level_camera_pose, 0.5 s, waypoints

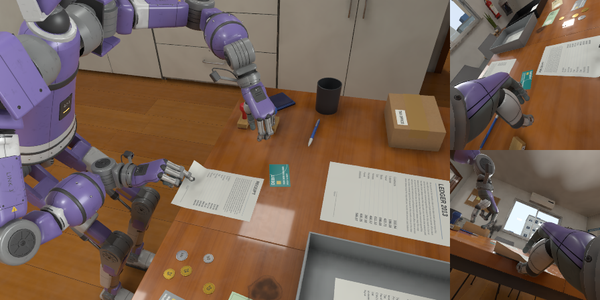R -153 698 688, 83 55 -4, 52 -81 -28, 14, tips 15 26 125, 16 68 125, 6 43 74, -10 40 66. L 46 651 825, 1 99 11, -49 -10 86, 32, tips 14 -23 124, 23 -70 125, 7 -70 125, -10 -40 66. Camera 1465, -5 65 76, 100 7 0
R462674422583555496552419472014t500500500i500500500m500500500r500500500 L512663456501599511451490586032t500500500i500500500m500500500r500500500

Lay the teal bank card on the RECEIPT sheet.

R462674422583555496552419472015 L520667458504599514489486598032
